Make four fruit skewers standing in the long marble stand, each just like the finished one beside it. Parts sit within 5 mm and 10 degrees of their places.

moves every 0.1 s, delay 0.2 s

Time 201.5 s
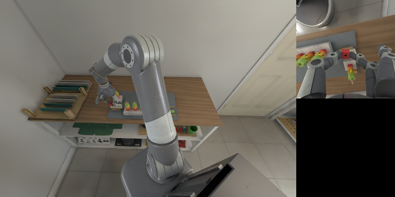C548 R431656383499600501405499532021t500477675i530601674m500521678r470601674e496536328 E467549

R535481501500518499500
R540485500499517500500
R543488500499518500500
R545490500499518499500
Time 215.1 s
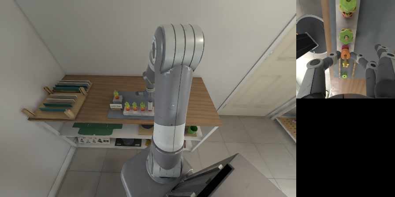C548 R503669383500600500504500600024t500475675i530595677m500522678r470594676e515527316 E467549

hold
hold
Rt500504499m500495498
Rt500501500m500499500
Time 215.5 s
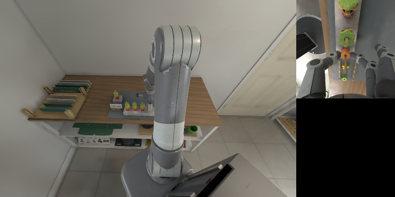C548 R503672383500600500504500600025t500474675i530595677m500523678r470594676e515528319 E467549

R500500500t500498500m500501500
R500498501t500497500m500502500
R500490501t500496500m500503500
R500481500500502500500t500497500i500502499m500504500r500502499
R500472499500507500500i500507497r500507497
R500467500499513500500i500517491r500515492
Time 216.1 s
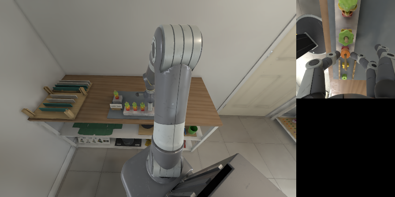C548 R503668383500600501505499600032t500471676i530595677m500526678r470594676e515527316 E467549

R501464500499516500500t500499500i500518489r500522488
R502464500500518500500i500515490m500501500r500517489
R505469500500518500500i500512491r500514490
R509475500499518500500i500511491r500509493
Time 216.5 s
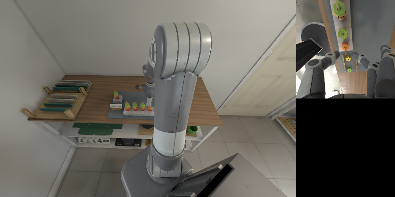C548 R504653383500600501528499596035t500470676i530613667m500528678r470615665e514523305 E467549

R515483500499518500500i500508493r500507494
R520490499500518500500
R524496499500518500500i500503498
R527502499500519500500r500501499
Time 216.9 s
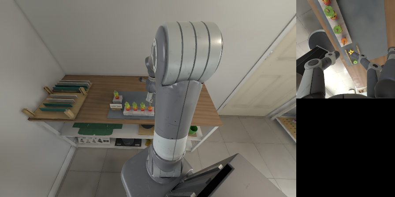C548 R510644383500600500553500585036t500469676i530623658m500528678r470623658e515522299 E467549

R528509499500519500500
R526514499500518500500
R522518499500518499500
R517522499500518499500
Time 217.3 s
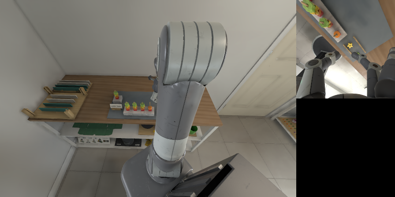C548 R522648382499600500575500566036t500469676i530625657m500528678r470624657e516522301 E467549

R513526499500518500500
R510530500500518500500
R506533500500518500500e505508522
R502534500500517500500e505509523
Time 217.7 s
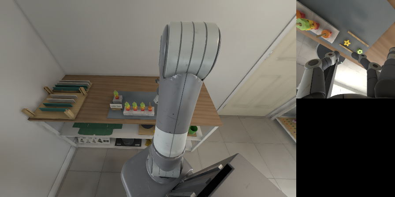C548 R528659382500600500591500542036t500469676i530625657m500528678r470624657e518525309 E467549

R501531499501515499500
R500527499501512499500
R500520499501509500500
R500514500500507500500
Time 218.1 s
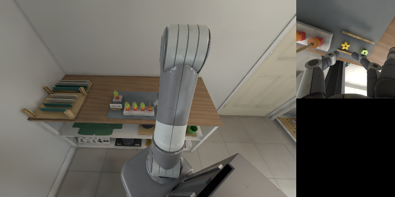C548 R529671382500600500598500522036t500469676i530625657m500528678r470624657e519527316 E467549

R500507500
hold
R500499500501500500500
hold
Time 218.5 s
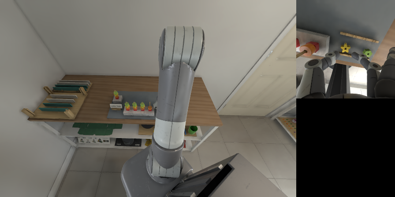C548 R529677382500600499599500514036t500469676i530625657m500528678r470624657e519530322 E467549

hold
R500509500500499500500
R500518500500498500500
R500522500
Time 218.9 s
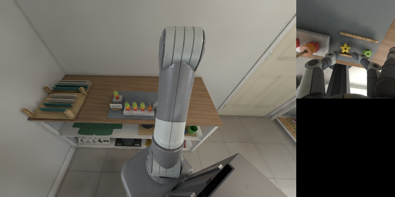C548 R529678382500600500599500514036t500469676i530625657m500528678r470624657e519530323 E467549

R500518500500499500500
R500511499
hold
hold
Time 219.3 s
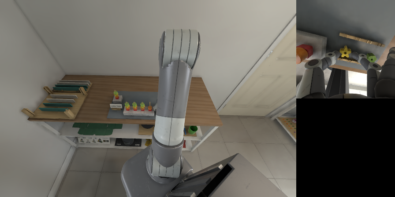C548 R529686382500600500599500516036t500469676i530625657m500528678r470624657e520534328 E467549

hold
Rt500504500m500496500
Rm500495500
Rt500504500
Rt500504500m500495500
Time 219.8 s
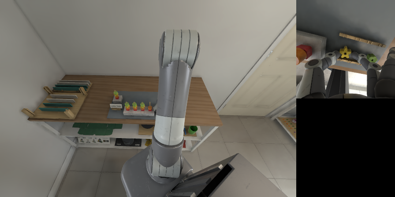C548 R529686382500600500599500516033t500471676i530625657m500527678r470624657e520534328 E467549

Rt500504500m500495500
Rt500504500m500495500
Rt500504500m500495500
Rt500504500m500495500
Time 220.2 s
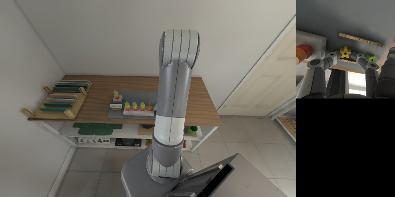C548 R529685382500600500599500516021t500476676i530625657m500520678r470624657e520533328 E467549

Rt500499500m500499500
Rt500502499i500499501m500496498r500499501
Rt500505498i500496504m500491496r500495504
Rt500508497i500492506m500489495r500493506
R500498500i500492507m500490496r500492506
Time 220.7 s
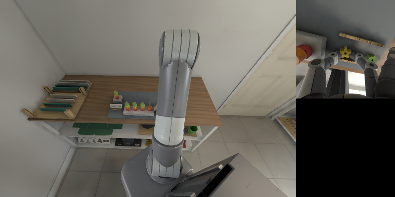C548 R529685382500600500599500516019t500477676i530625657m500519678r470624657e520533328 E467549

R500491500t500507498i500492506r500492506
R500482500500499500500i500492506r500492506
R500472500500495500500i500491506r500492505
R500464500500490500500r500492505
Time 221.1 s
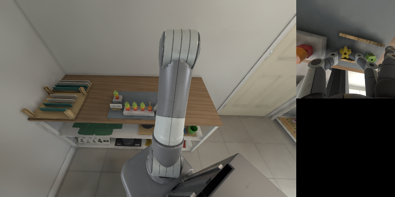C548 R529684382500600500599500516016t500478675i530617663m500517677r470616664e519533327 E467549

R500458500500486500500i500501499r500492505
R499455500499483500500r500492505
R495458500499483500500r500492504
R491463500499483500500i500505497m500490497r500491504
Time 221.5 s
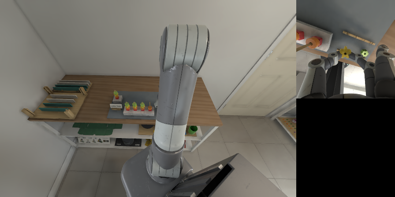C548 R529669382500600501596500530016t500478675i530603673m500517677r470607670e519527315 E467549

R485469499499482500500
R479475499500482500500
R474481498500483500500
R472486497499484500500
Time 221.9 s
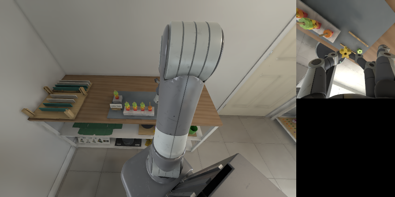C548 R524651381500600501582499557016t500478675i530606672m500517678r470596675e516522301 E467549

R474490497499486500500
R477494498500489501500
R483496499500492501500
R488498499499495500500
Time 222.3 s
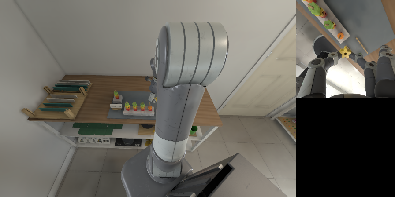C548 R513645380501600500569499573016t500478675i530608671m500517678r470596675e515522298 E467549

R493499500499497500500
hold
hold
hold
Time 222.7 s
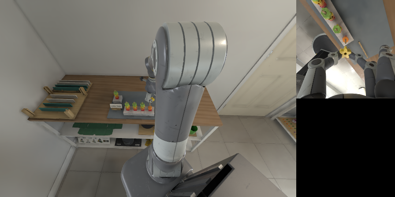C548 R508644380500600500562500579016t500478675i530608671m500517678r470596675e514522297 E467549

R496506503
R493512506
R493516506
R495516504
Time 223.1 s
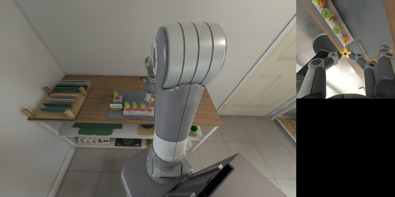C548 R507645381500600500562500579016t500478675i530608671m500517678r470596675e514522299 E467549

R497512501
R499510500
R500515500
R501522499
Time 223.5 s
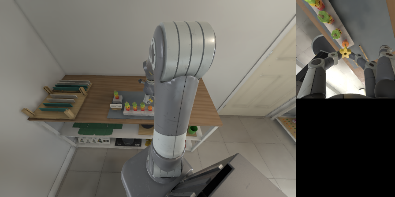C548 R505652382500600499562500579016t500478675i530608671m500517678r470596675e514523304 E467549

R501527499501500500500
R501527499e503505518
R501521499e504505515
R501514500
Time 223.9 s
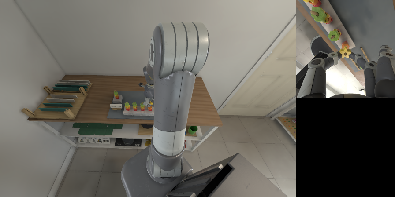C548 R505662382500600500562500579016t500478675i530608671m500517678r470596675e514525312 E467549

R500507499
R499502499
hold
hold
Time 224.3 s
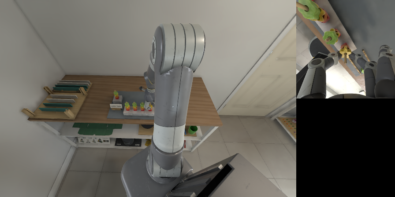C548 R505667382500600500562500579016t500478675i530608671m500517678r470596675e514527314 E467549

hold
Rt500505498m500492497r500499501
R500500500500501500500t500502499m500497499
Rt500499500m500501500r500501500
R500498500t500498500m500502500r500500499
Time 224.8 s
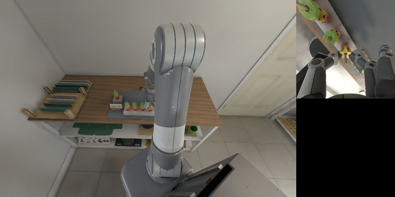C548 R505667382500600501562500578016t500478675i530608671m500518678r470595676e514527314 E467549

R500490500t500496500m500503500
R500480500500501500500t500495500m500504500
R501469500500506500500t500492500i500508494m500509500r500515493
R504463500499512500500t500495500i500507495r500518491
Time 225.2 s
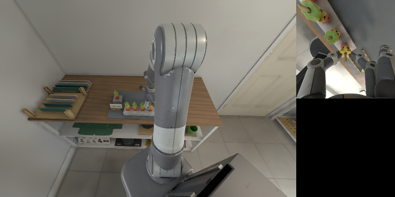C548 R505664382500600501563500578022t500475675i530608671m500520678r470595675e514526313 E467549

R516468500499516500500i500513490r500522487
R529478501500518500500t500498500r500516488
R540487501500519500500i500506495r500512491
R545493501499519500500i500505495r500507494
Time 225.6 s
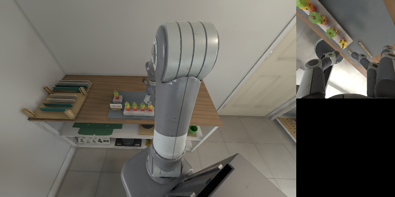C548 R512650382500600501579499562036t500470675i530618663m500528678r470617663e515523302 E467549

R547498501499519500500i500505496r500504497
R548501501500519500500i500505496
R545507500500519499500i500508493
R540512500500519499500i500504496
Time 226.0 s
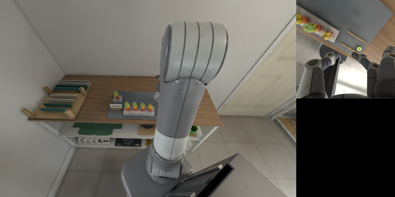C548 R529648382500600500592500540037t500469675i530619662m500529678r470624657e517523301 E467549

R533520501500519500500
R527526501500519500500
R520533500500518499500
R513538500500517499500
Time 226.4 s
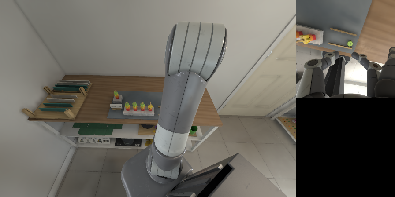C548 R547656382499600500600501507037t500469675i530624657m500529678r470625657e522525310 E467549

R506537500501515499500
R502533500501512499500
R500524499501509499500
R500516500501506500500
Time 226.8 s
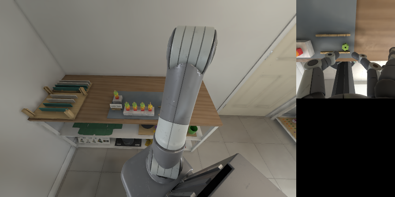C548 R551672382500600500599500485037t500469675i530624657m500529678r470625657e525530321 E467549

R500508500
hold
hold
hold
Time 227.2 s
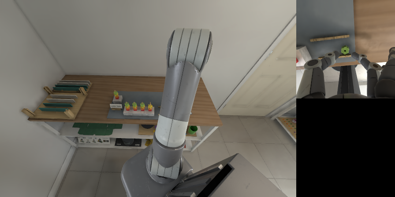C548 R551677382500600500598500479037t500469675i530624657m500529678r470625657e525532324 E467549

R499509500500502500500e504504505
R499518499499504500500e505507512
R500521500
R500518500
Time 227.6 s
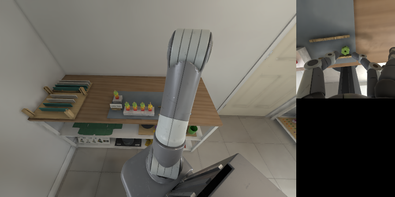C548 R551680382500600500597500476037t500469675i530624657m500529678r470625657e526533327 E467549

R500510500
hold
R500500500
hold
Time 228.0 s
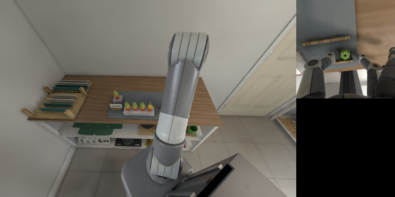C548 R551685382500600499597500476037t500469675i530624657m500529678r470625657e527536330 E467549

Rt500503500m500496500
Rt500504500m500495500
hold
Rt500504500m500495500
Rt500504500m500495500
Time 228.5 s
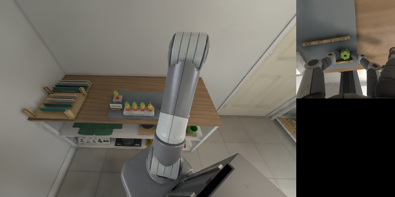C548 R551686382500600500597500476031t500471675i530624657m500525678r470625657e527536330 E467549

hold
Rt500504500m500495500
Rt500501500i500499501m500496499r500499501
Rt500504499i500495505m500492497r500495504
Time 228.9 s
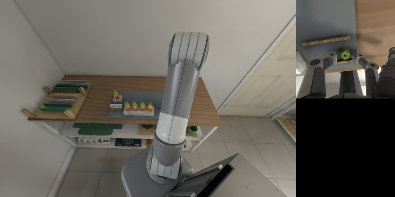C548 R551686382500600500597500476023t500474676i530624657m500521678r470624657e527536330 E467549

Rt500506498i500493506m500489496r500493506
R500498500i500493506r500493506
R500490500t500508497i500492506m500489496r500492506
R500481500501499500500t500508498i500492506r500492506
R500472500500493500500i500492506r500492506
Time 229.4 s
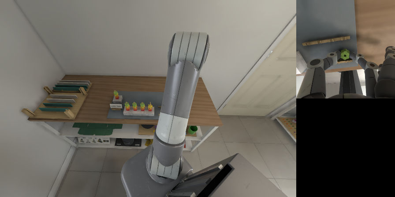C548 R551685382500600499597500476021t500475675i530618663m500519678r470618663e527535330 E467549

R500465500500488500500i500492505r500492505
R500461500500484500500i500492505r500492505
R499460500500482500500
R497461500499482500500i500493504r500493504
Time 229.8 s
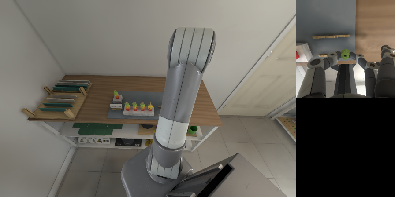C548 R551669382500600501600500492021t500476675i530607670m500520678r470607671e525529318 E467549

R495463500499482500500
R490465500499482500500
R486468501499482500500i500497501r500497502
R482471501500482500500
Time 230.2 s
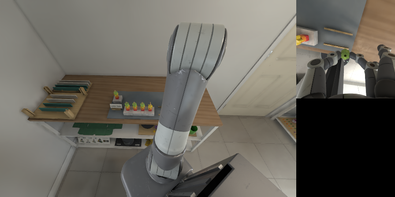C548 R548653382500600500598500520021t500476675i530601674m500520678r470600674e522524307 E467549

R478474500500482500500i500497501
R474476500499482500500i500496501r500500499
R472478501499482501500
R470479501499482501500
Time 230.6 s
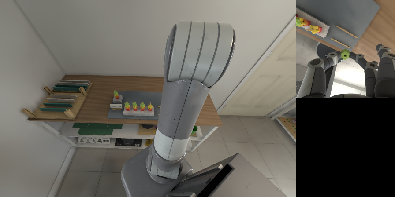C548 R539641382501600501589499546021t500476675i530597675m500520678r470598675e519522299 E467549

R469479500500483500500r500497501
R468480500500482500500
R469481501500482500500
R470484501499482501500
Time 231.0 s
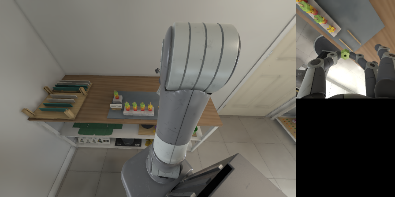C548 R526631383501600501573499568021t500476675i530594676m500520678r470597675e516521293 E467549

R472487501499482501500
R475493501500482500500
R479500500500482500500
R482508500500482500500
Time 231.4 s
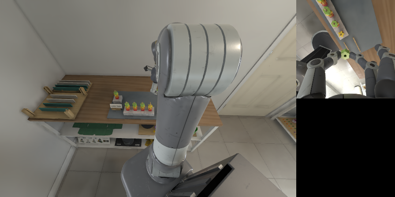C548 R513626383500600500551499586021t500476675i530594676m500520678r470596676e515521291 E467549

R486514500500482501500
R490520500500483501500
R493525500500483500500
R496528500500485500500
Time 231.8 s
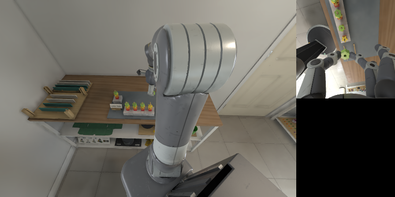C548 R507630383500600500529500596021t500476675i530594676m500520678r470596676e514521292 E467549

R498526500500488500500
R500520500500491500500
R500513500500494500500
hold
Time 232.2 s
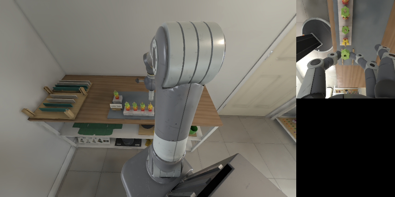C548 R505642383500600500506500600021t500476675i530594676m500520678r470596676e514522299 E467549

hold
R501500500
hold
R500501500
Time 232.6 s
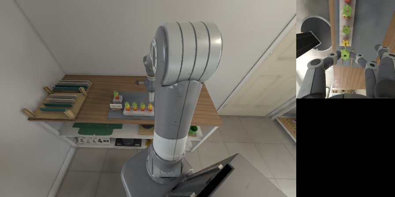C548 R505644383500600500504500600021t500476675i530594676m500520678r470596676e514522300 E467549

R496507500
R493514501
R494516501
R497515500
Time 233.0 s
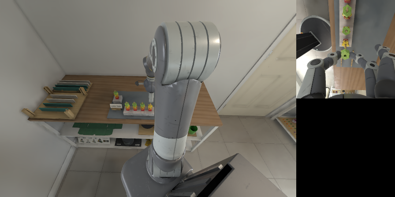C548 R504646383500600500504500600021t500476675i530594676m500520678r470596676e514522301 E467549

R499512500
R500512500
R500518499
R501523499e504504514
